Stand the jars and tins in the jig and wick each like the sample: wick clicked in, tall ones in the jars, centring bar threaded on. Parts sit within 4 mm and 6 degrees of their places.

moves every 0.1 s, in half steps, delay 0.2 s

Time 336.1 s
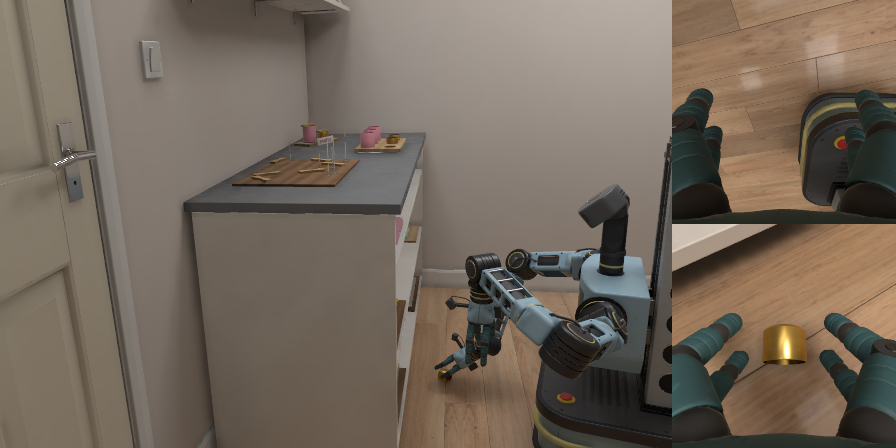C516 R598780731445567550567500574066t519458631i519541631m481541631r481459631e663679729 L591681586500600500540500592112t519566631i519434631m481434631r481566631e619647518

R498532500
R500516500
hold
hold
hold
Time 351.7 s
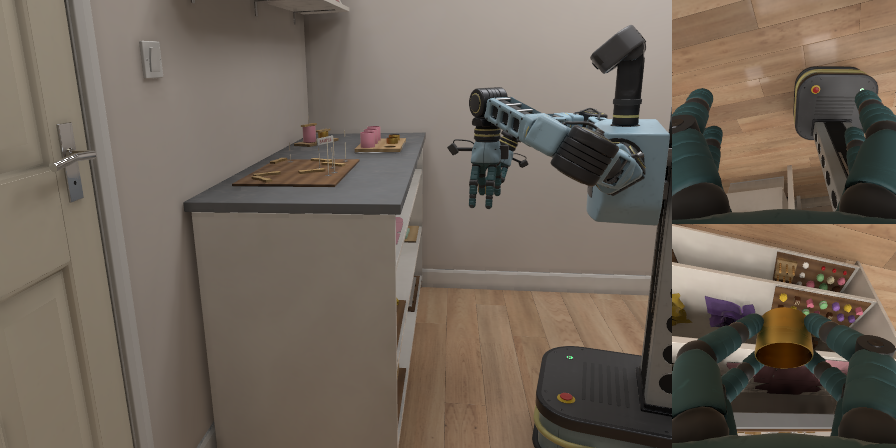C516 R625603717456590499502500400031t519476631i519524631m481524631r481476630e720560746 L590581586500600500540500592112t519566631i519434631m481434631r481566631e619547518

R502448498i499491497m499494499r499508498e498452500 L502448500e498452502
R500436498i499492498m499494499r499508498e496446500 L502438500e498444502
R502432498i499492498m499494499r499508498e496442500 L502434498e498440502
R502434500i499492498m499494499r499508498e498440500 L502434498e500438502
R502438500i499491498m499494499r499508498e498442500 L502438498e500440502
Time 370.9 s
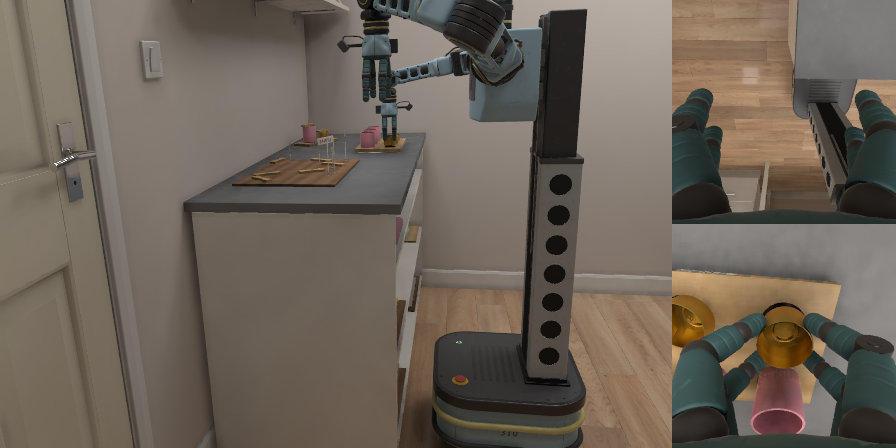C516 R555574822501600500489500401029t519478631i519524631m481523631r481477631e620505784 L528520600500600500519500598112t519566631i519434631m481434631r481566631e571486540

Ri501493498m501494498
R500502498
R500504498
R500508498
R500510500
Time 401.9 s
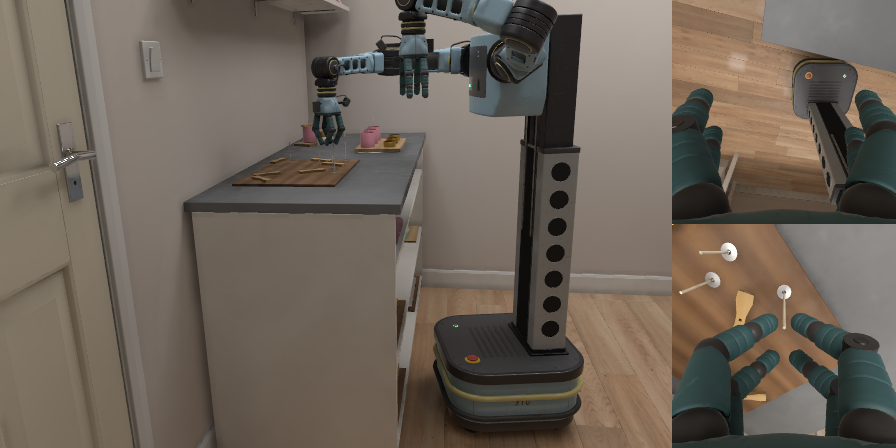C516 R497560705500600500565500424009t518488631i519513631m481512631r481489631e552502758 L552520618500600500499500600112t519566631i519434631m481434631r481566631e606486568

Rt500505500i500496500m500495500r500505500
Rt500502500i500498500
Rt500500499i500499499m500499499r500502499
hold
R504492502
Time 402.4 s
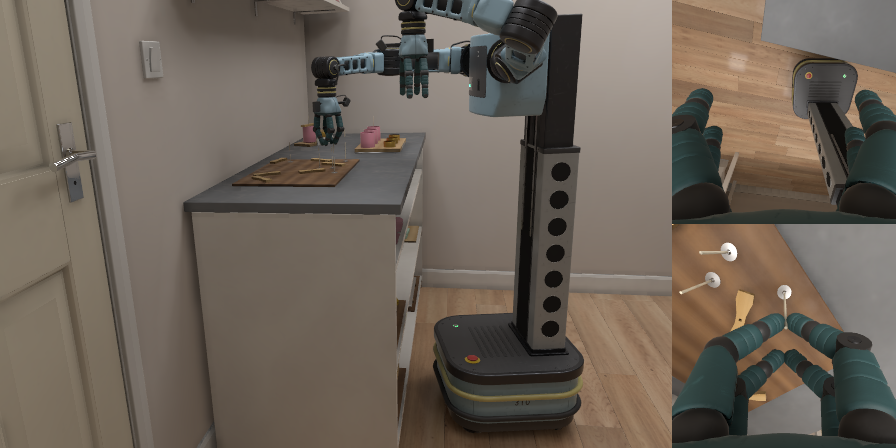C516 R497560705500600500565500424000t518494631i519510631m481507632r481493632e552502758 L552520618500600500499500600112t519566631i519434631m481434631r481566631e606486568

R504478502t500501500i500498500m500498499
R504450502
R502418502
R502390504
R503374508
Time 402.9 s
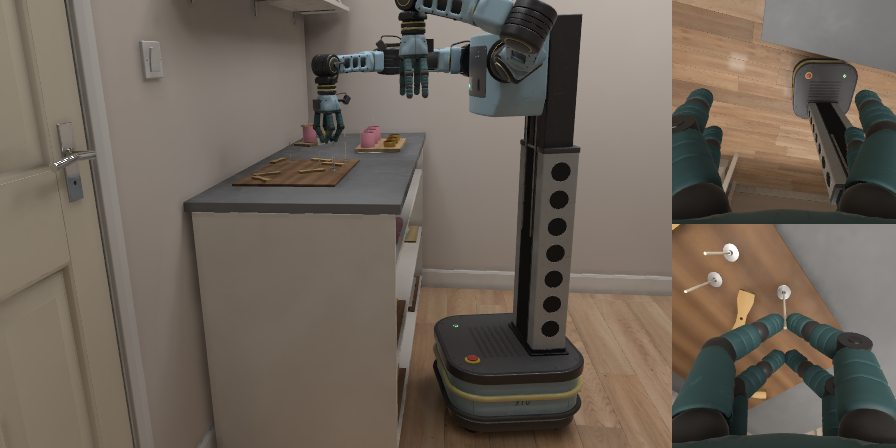C516 R497557705500600500565500424000t518493631i519509631m481508631r481494631e552501759 L552520618500600500499500600112t519566631i519434631m481434631r481566631e606486568

R508378523
R515394543
R520422574
R528450603i500498499
R532472625
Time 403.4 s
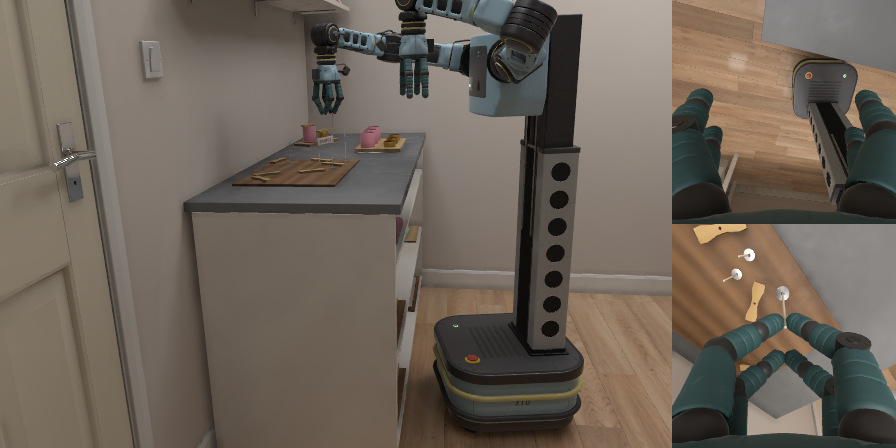C516 R497534707500600500565500424000t518493631i519509631m481507631r481493631e553491760 L552520618500600500499500600112t519566631i519434631m481434631r481566631e606486568

R535488635
R535496637
R535500637i500499499
R537500637
R539500640
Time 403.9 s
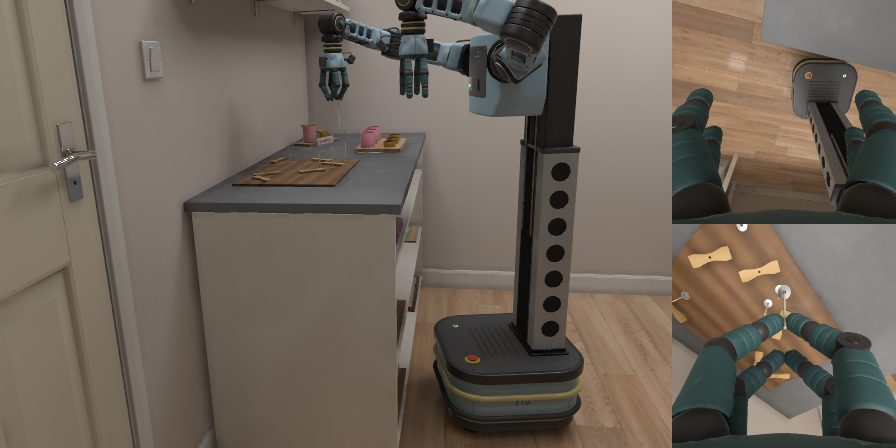C516 R503527731499600500565500424000t518493631i519509631m481507631r481493631e559489780 L552520618500600500499500600112t519566631i519434631m481434631r481566631e606486568

R539500640
R539502640
R539502638
R541502636
R541500636
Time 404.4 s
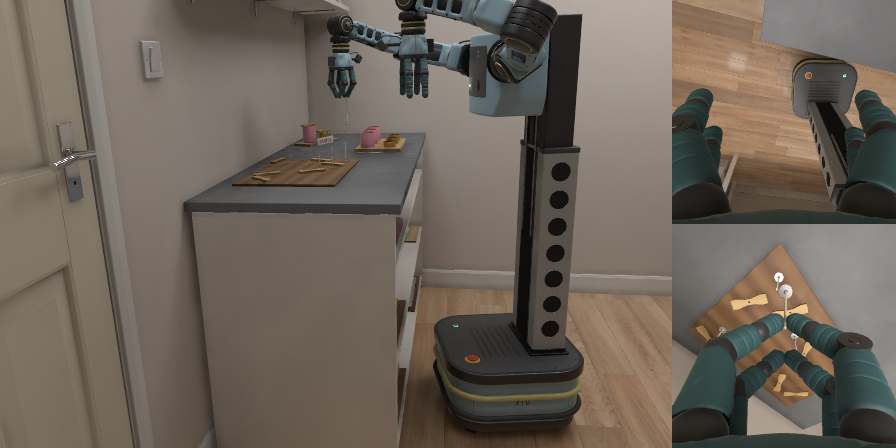C516 R509527759499600499565500424000t518493631i519509631m481507631r481493631e572492799 L552520619500600500499500600112t519566631i519434631m481434631r481566631e606486568

R541500636
R543500636
R543502634
R545502634
R545500634
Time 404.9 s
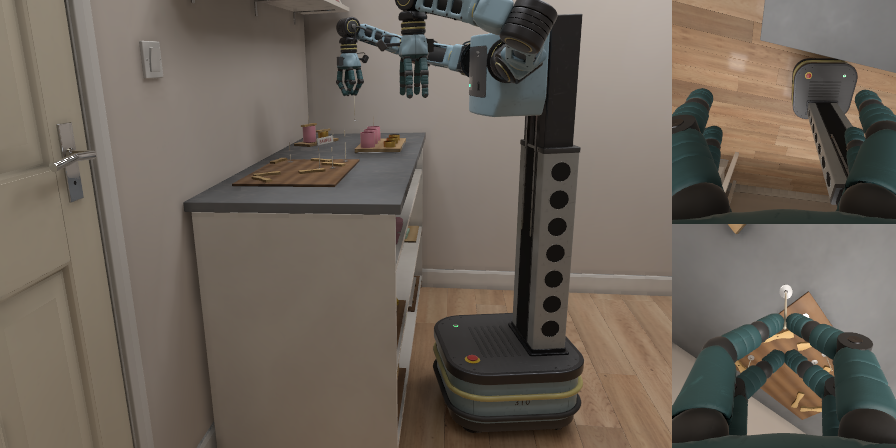C516 R516527784500600499565500424000t518493631i519509631m481507631r481493631e586495811 L552520619500600500499500600112t519566631i519434631m481434631r481566631e606486568

R545500634
R548500632
R548500632
R548500632
R546500630
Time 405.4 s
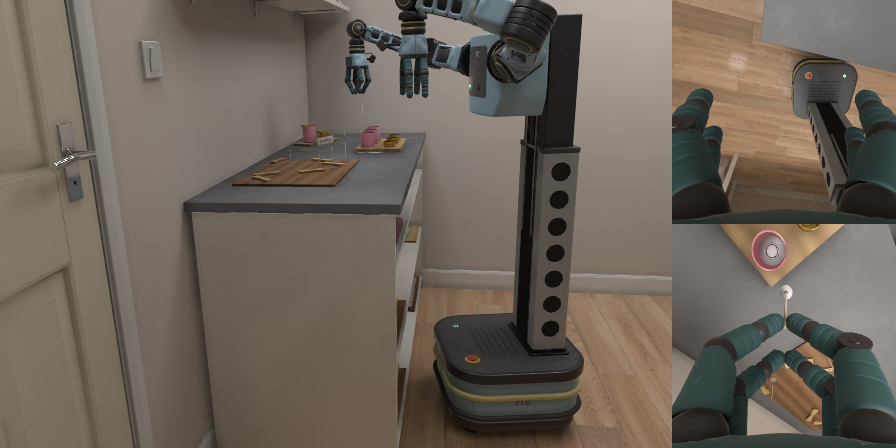C516 R524527811500600499565499424000t518493631i519509631m481507631r481493631e598498816 L552520619500600500499500600112t519566631i519434631m481434631r481566631e606486568

R544500626
R539500609
R532500583
R522500552
R512498525
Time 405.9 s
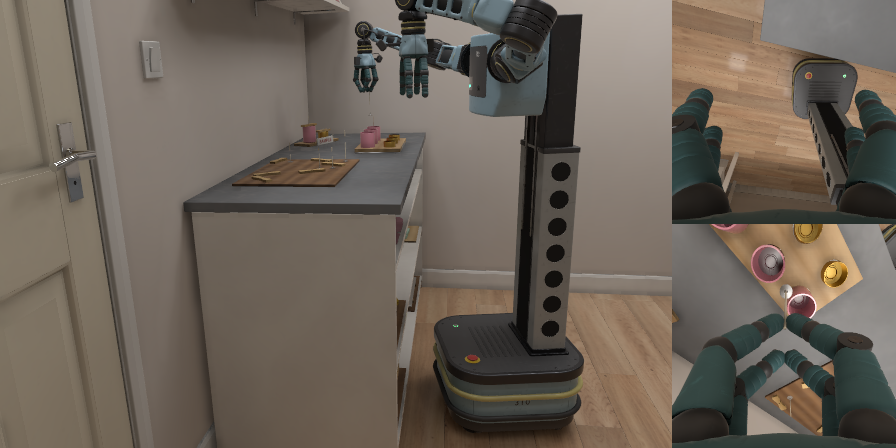C516 R534527840500600499565499424000t518493631i519509631m481507631r481493631e602499817 L552520619500600500499500600112t519566631i519434631m481434631r481566631e606486568

hold
hold
hold
hold
hold
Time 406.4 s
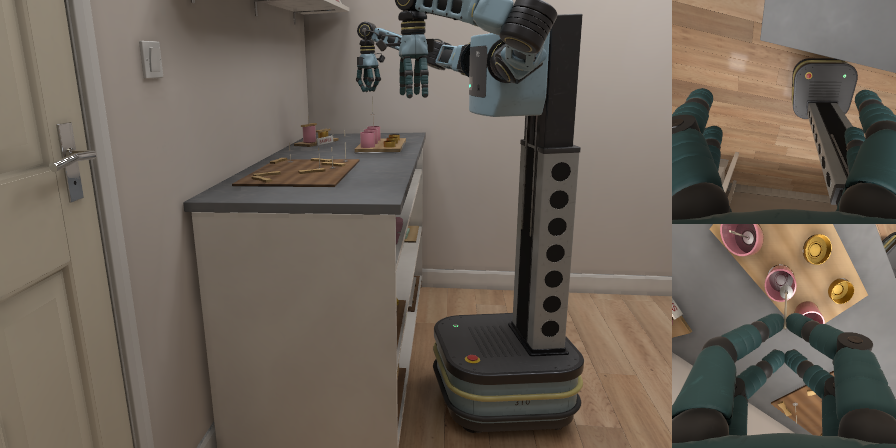C516 R536528847500600500565500424000t518493631i519509631m481507631r481493631e602498817 L552520619500600500499500600112t519566631i519434631m481434631r481566631e606486568

hold
R500498496
hold
Ri500499500
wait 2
R498514502
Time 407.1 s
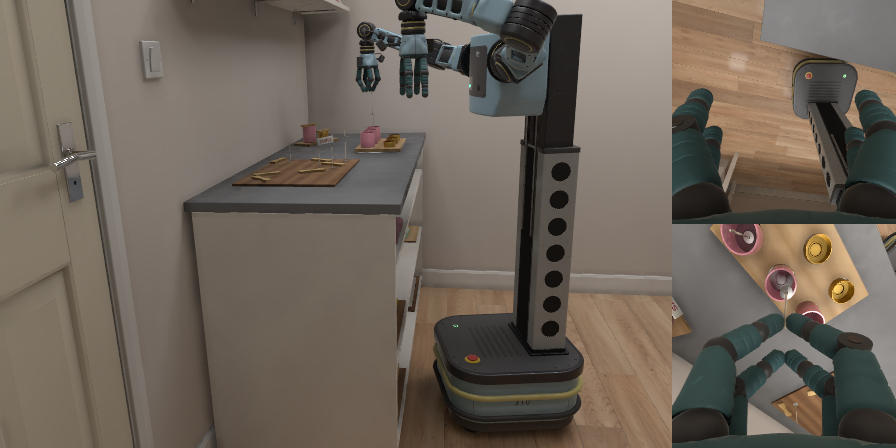C516 R536528847500600500565500424000t518493631i519509631m481507631r481493631e602498817 L552520619500600500499500600112t519566631i519434631m481434631r481566631e606486568

R494532504
R490568505
R492598505
R496618504
R500620502
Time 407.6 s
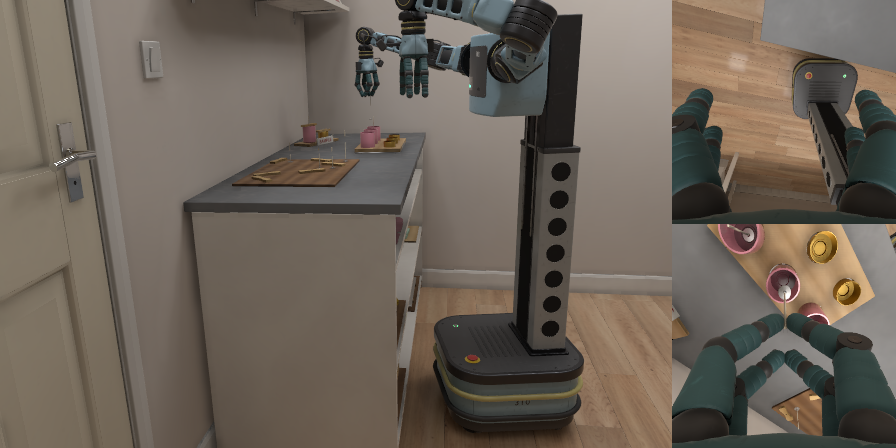C516 R535534848500600500565500424000t518493631i519510631m481507631r481493631e602499817 L552520619500600500499500600112t519566631i519434631m481434631r481566631e606486568

R502600500
R502574498
R504550498
R502532498
R502518498
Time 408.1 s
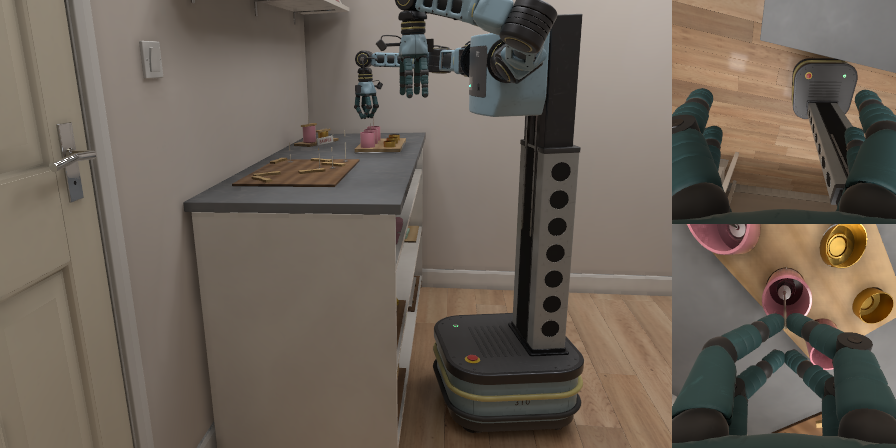C516 R534554848501600500565500424000t518493631i519510631m481507631r481493631e604503818 L552520619500600500499500600112t519566631i519434631m481434631r481566631e606486568

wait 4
Rm500499500r500501500
Rt500501500i500499500m500501500r500501500
Rt500498500i500502500m500502500r500498500
Rt500495500i500505500m500504500r500495500
Rt500490500i500509500m500508500r500491500
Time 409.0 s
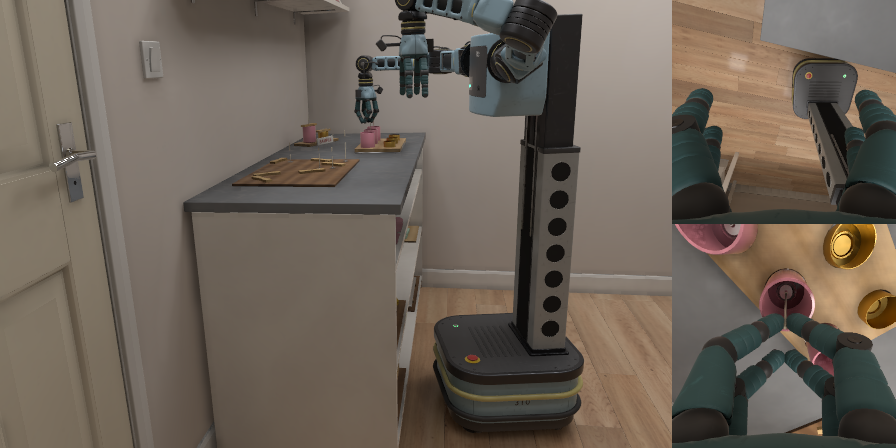C516 R534559848500600500565500424000t518493631i519510631m481508631r481493631e605504818 L552520619500600500499500600112t519566631i519434631m481434631r481566631e606486568

Rt500493500i500506500m500507500
Ri500503500
hold
R502492498i500499500
R502482498
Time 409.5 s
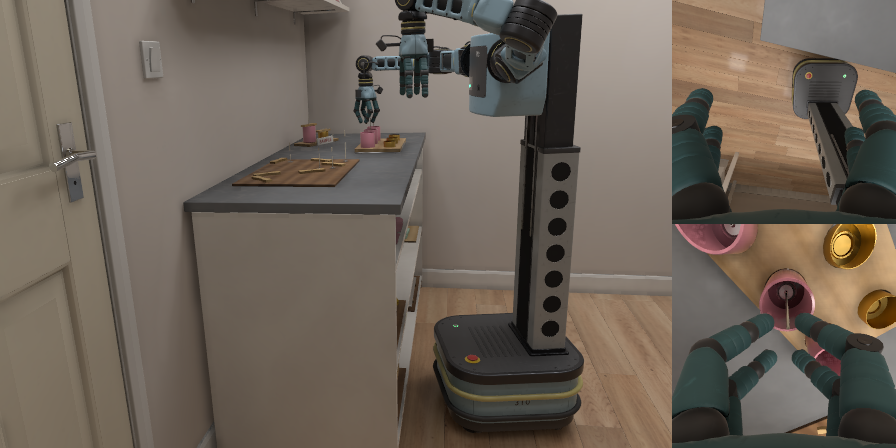C516 R534559848500600500565500424016t518484631i519517631m481516631r481485632e605504818 L552520619500600500499500600112t519566631i519434631m481434631r481566631e606486568

R502472500
R500464502
R495468508
R489478513
R489488513
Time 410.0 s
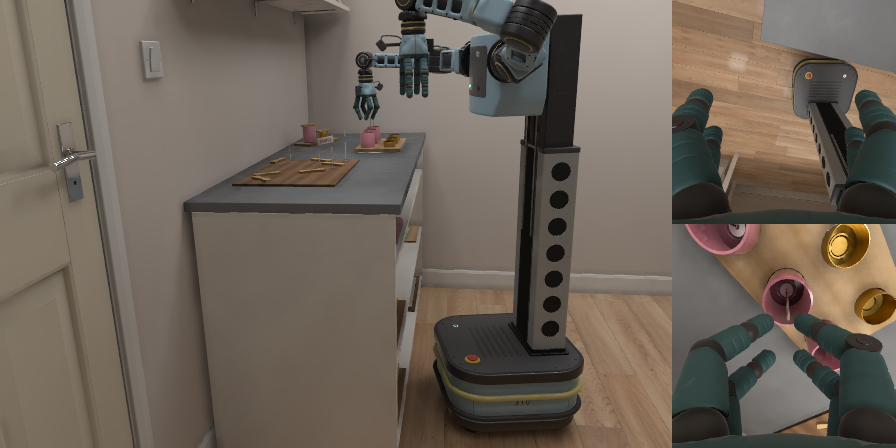C516 R534555849500600500565500424015t518484631i519516631m481516631r481484632e604504818 L552520619500600500499500600112t519566631i519434631m481434631r481566631e606486568

hold
hold
hold
hold
R500502500
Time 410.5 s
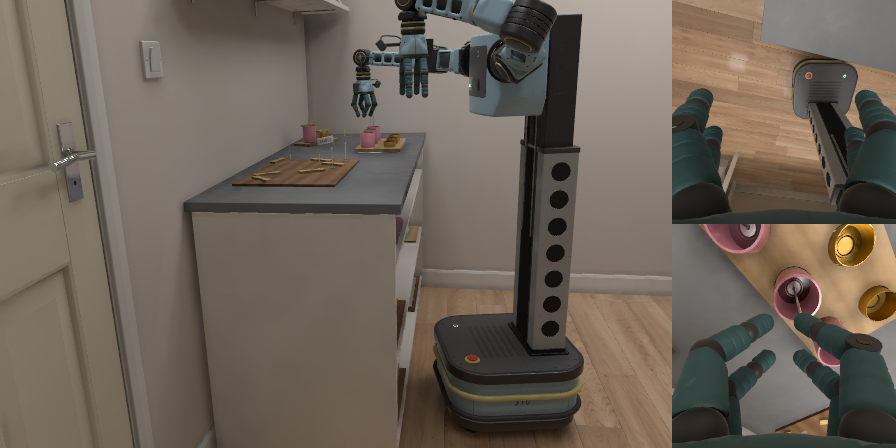C516 R532553851500600500565500424015t518484631i519516631m481516631r481484632e601503817 L552520619500600500499500600112t519566631i519434631m481434631r481566631e606486568

R500504500
R500506498
R502506498
R504508496
R504510496
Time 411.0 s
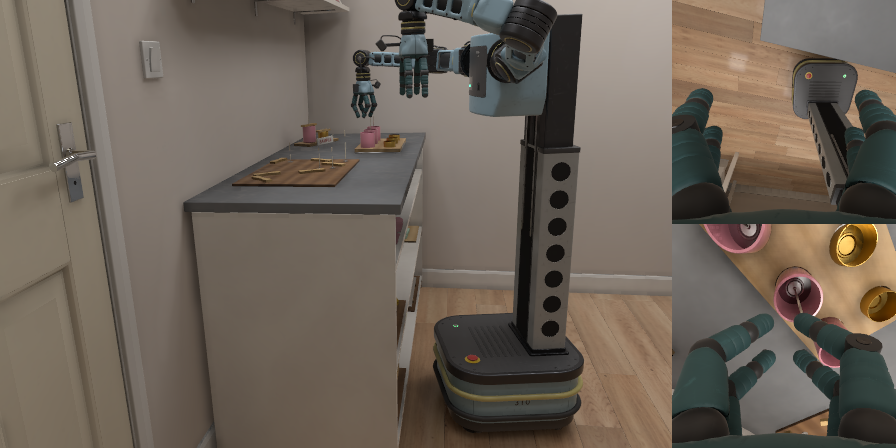C516 R532554851500600500565500424015t518484631i519516631m481516631r481484632e600503817 L552520619500600500499500600112t519566631i519434631m481434631r481566631e606486568

R504512496
R504514496
Ri500503501
hold
Ri500506503
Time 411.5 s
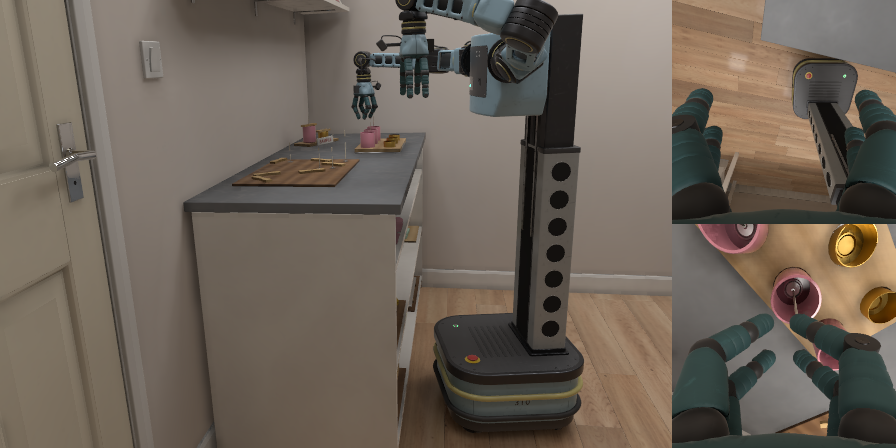C516 R532555850500600500565500424011t518484631i519512629m481516631r481484632e601504817 L552520618500600500499500600112t519566631i519434631m481434631r481566631e606486568

Ri500507503
R500498502i500508504
R498490504i500509504
R500484502i500509504
R504482498i500507502
R513486487i500502500
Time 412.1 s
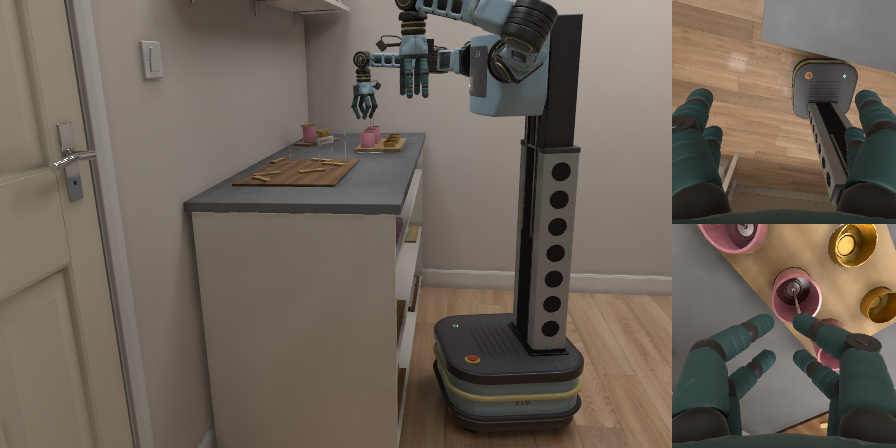C516 R532554850500600500565500424016t518484631i519516632m481516631r481484632e601504817 L552520619500600500499500600112t519566631i519434631m481434631r481566631e606486568

R518494479i500497499
R518512479
R513528487i500496499
R506536494
R504532496
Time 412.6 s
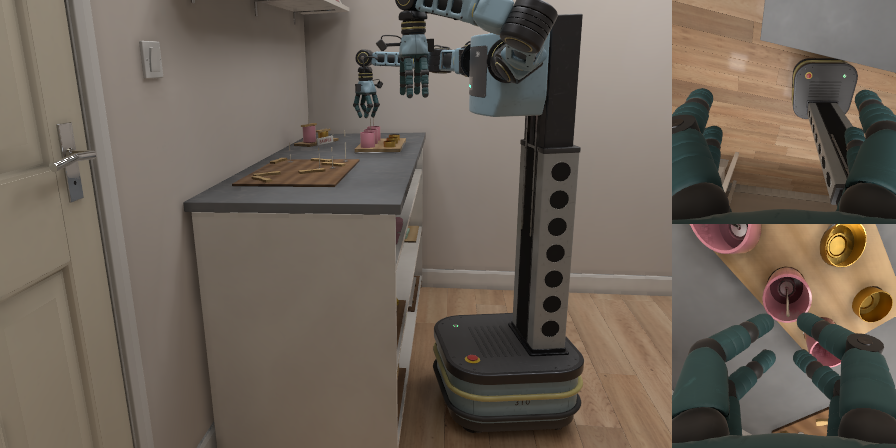C516 R534554848500600500565500424018t518484631i519518632m481516631r481484632e604503818 L552520619500600500499500600112t519566631i519434631m481434631r481566631e606486568

R502520498
hold
R502502498
hold
hold
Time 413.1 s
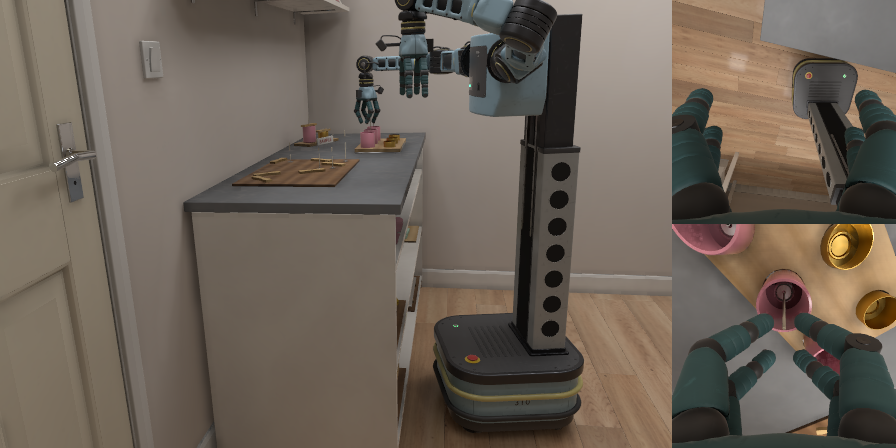C516 R535559848500600500565500424016t518484631i519516632m481516631r481484632e605504818 L552520619500600500499500600112t519566631i519434631m481434631r481566631e606486568

Rt500505500i500494500m500494500r500506500
hold
Rt500505500i500494500r500506500
Rt500505500i500494500m500494500r500506500
Rt500505500i500494500m500494500r500506500
Rt500505500i500494500m500494500
R502496498t500502499i500496498m500497498r500504498
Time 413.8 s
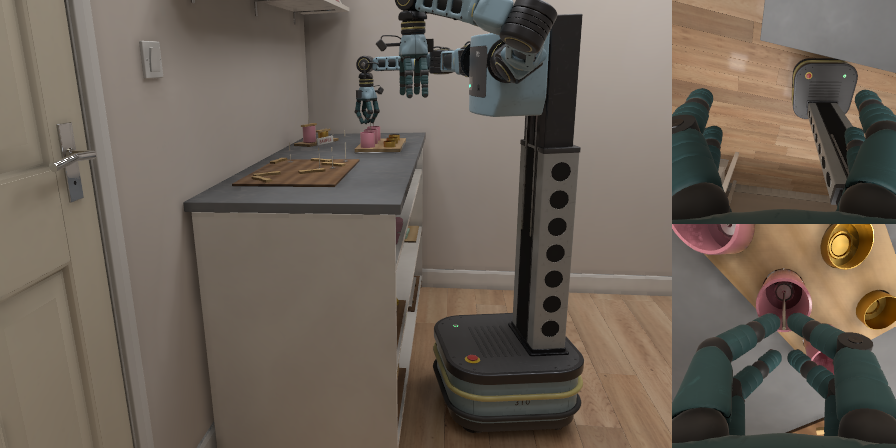C516 R535559848500600500565500424005t518489631i519511632m481511631r481490632e605504818 L552520619500600500499500600112t519566631i519434631m481434631r481566631e606486568

R502492498t500503498i500494496m500496497r500505497
R502490498t500505498i500492496m500494497r500507497
hold
Ri500493498
R502496498
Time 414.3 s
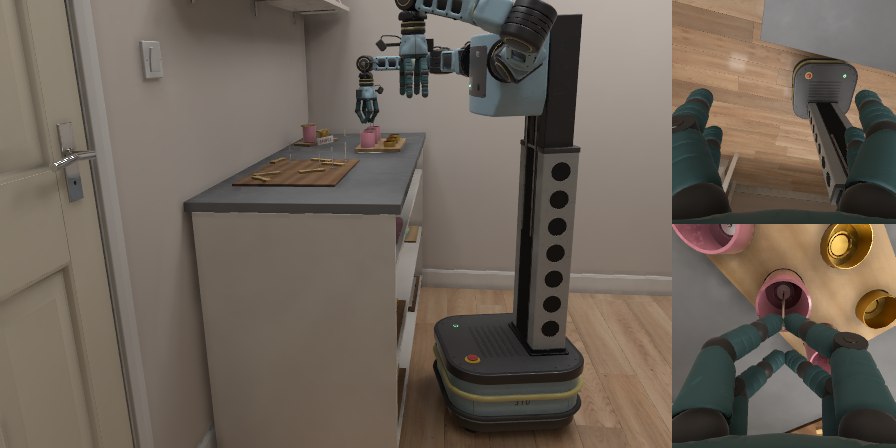C516 R535559848500600500565500424000t518492631i519507631m481507631r481494631e606504818 L552520619500600500499500600112t519566631i519434631m481434631r481566631e606486568

hold
hold
hold
R502502498
R502506498
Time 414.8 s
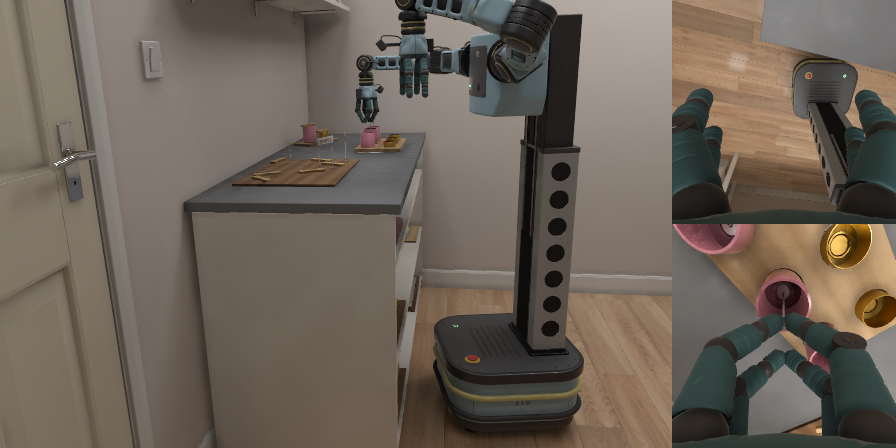C516 R535558848500600500565500424000t518493631i519507632m481507631r481494631e606504818 L552520619500600500499500600112t519566631i519434631m481434631r481566631e606486568

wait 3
Rt500503499i500494498m500495499r500505499
Rt500501499i500498499m500498499r500502499
Rt500499500i500501500m500501500r500499500
Rt500497500i500504500m500503500r500497500
Rt500495500i500505500m500505500r500495500
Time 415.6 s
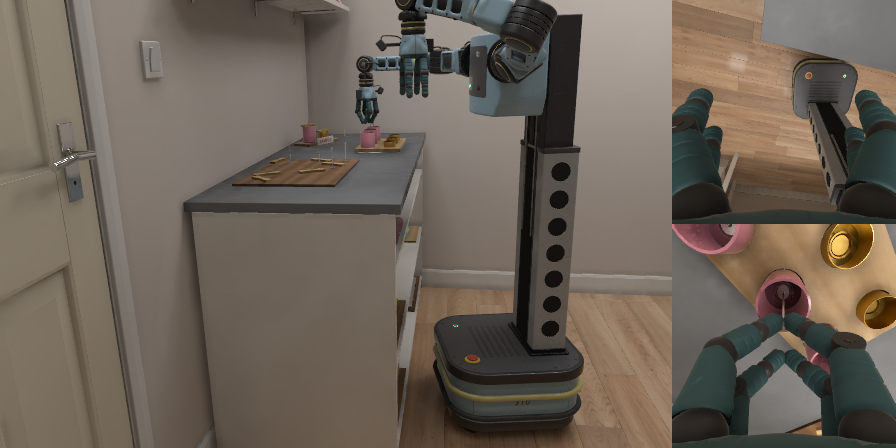C516 R535559848500600500565500424000t518492631i519508632m481508631r481494632e605504818 L552520619500600500499500600112t519566631i519434631m481434631r481566631e606486568

Rt500491499i500509499m500508499r500491499
Rt500493499i500507499
Rt500496500m500504500
Ri500501500m500502500
Rt500501500
R502496498t500501500
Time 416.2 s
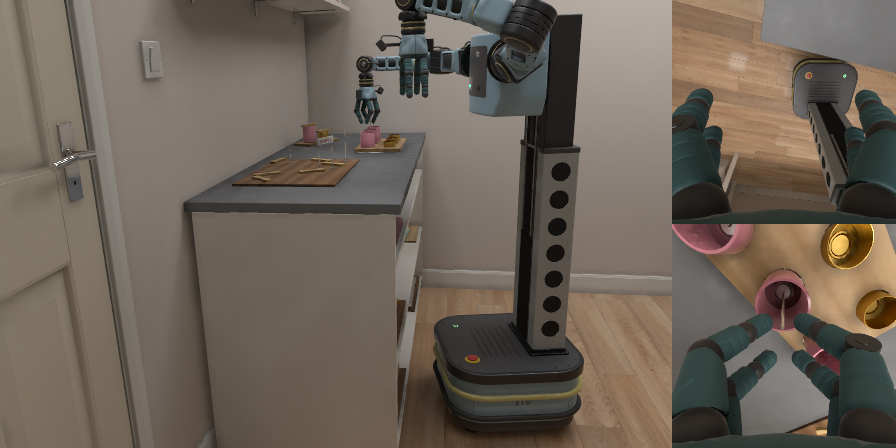C516 R535559848500600500565500424016t518484631i519516631m481515631r481486631e605504818 L552520619500600500499500600112t519566631i519434631m481434631r481566631e606486568

R502486498
R502472498
R500448496
R501430492
R494434473
R486450449
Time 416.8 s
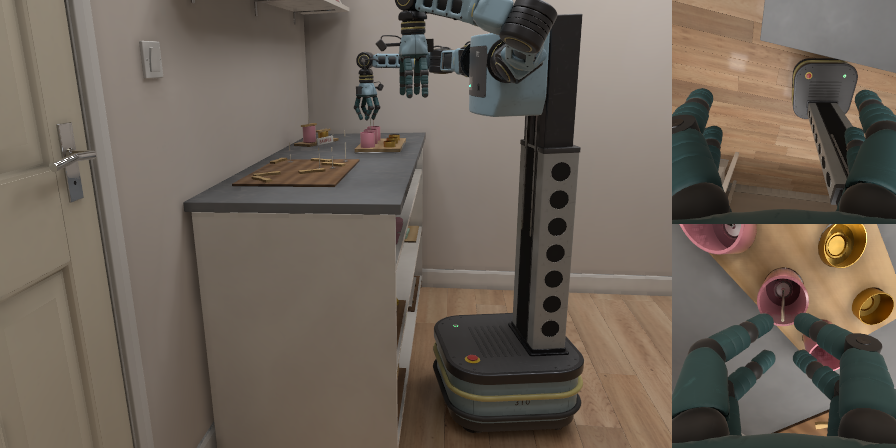C516 R534554847500600500565500424016t518484631i519516631m481516631r481484631e606504818 L552520619500600500499500600112t519566631i519434631m481434631r481566631e606486568

R475472416
R467488387
R462496369
R461498360
R459498358e465494491 Le500500500
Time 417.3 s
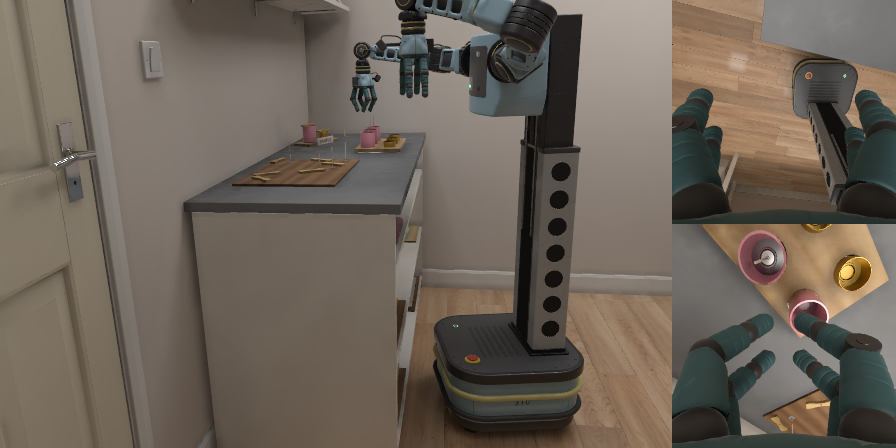C516 R530546833500600501565501424016t518484631i519516631m481516631r481484631e605503818 L552520619500600500499500600112t519566631i519434631m481434631r481566631e606486569

R459500356
R459500358
R459500358
R459498358
R459498356
